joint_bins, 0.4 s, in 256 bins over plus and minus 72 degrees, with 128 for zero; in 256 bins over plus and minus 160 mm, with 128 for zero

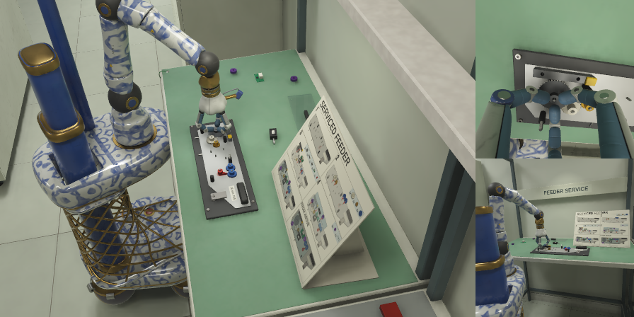R joints -3 0 -56 126 0 52 82, 256 -258 27, 1 -2 -100, -70 -71 1, 15, tips 0 -17 131, 13 8 131, -13 8 132. Torso joints 405. Base. Camera -354 -1441 1093, 37 64 -67, 83 -55 -7

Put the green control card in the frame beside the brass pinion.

120 124 138 119 124 139 143 44 128 127 128 130 129 129 126 129 128 128 128 128 128
